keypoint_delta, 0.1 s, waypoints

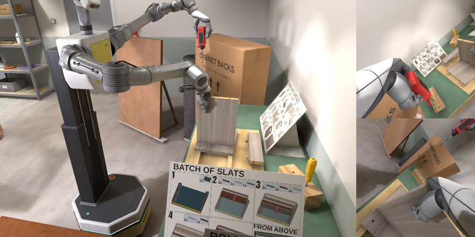R 122 538 1155, 24 97 -4, 15 0 99, 9, tips 17 39 133, 25 66 135, 5 63 135, -11 62 131. L 139 253 1596, 0 100 -4, -93 1 38, 35, tips 14 -24 134, 25 -75 135, 7 -75 135, -11 -65 130. Base. Camera 1509, -1 45 89, 100 3 0

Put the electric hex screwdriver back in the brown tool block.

R501501500500500508497500490t498546471i496470485m500485493r500496499 L500499501514500492486500504t501449477i496535485m500517493r501500500 B500500500
